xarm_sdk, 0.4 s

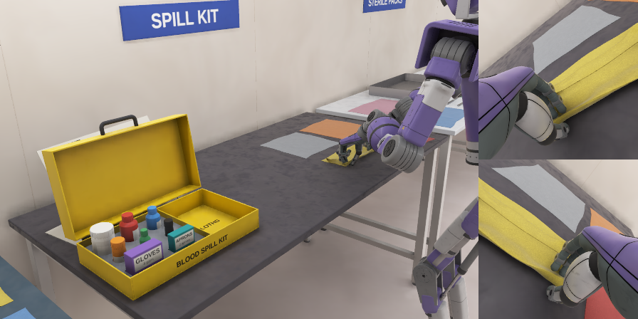R 409 -106 16, 7 -1 -100, 100 0 7, 22, tips 15 30 124, 24 67 125, 6 66 125, -10 40 66. L 412 94 15, 7 -1 -100, -100 0 -7, 15, tips 16 -34 123, 23 -64 125, 6 -63 125, -10 -40 65. Base. Camera -406 1584 649, 64 -68 -35, -74 -68 -4
right.set_servo_cartesian([409.0, -105.5, 15.6, 176.1, 0.5, 90.0])
right.set_gripper_position(196)
right.move_thumb(15.0, 29.5, 123.8)
right.move_index(23.5, 67.3, 125.0)
right.move_middle(6.1, 66.1, 125.2)
right.move_ring(-10.1, 40.4, 66.0)
left.set_servo_cartesian([412.4, 93.6, 15.0, -175.7, -0.3, -90.2])
left.set_gripper_position(130)
left.move_thumb(15.6, -34.1, 123.2)
left.move_index(23.5, -64.3, 125.2)
left.move_middle(6.1, -63.3, 124.7)
left.move_ring(-9.9, -39.9, 64.9)
base.move(0.0, 0.0, 0.0)

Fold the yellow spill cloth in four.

right.set_servo_cartesian([408.9, -106.5, 14.4, 176.1, 0.6, 90.0])
right.set_gripper_position(0)
right.move_thumb(17.7, 53.8, 115.5)
right.move_index(22.3, 55.2, 121.4)
right.move_middle(6.1, 53.5, 119.9)
right.move_ring(-10.1, 40.4, 61.2)
left.set_servo_cartesian([412.4, 93.6, 13.0, -175.8, -0.3, -90.2])
left.set_gripper_position(160)
left.move_thumb(14.7, -30.0, 124.0)
left.move_index(23.5, -62.9, 125.0)
left.move_middle(6.2, -63.3, 125.5)
left.move_ring(-9.9, -39.9, 65.9)
base.move(-0.1, 0.0, 0.0)
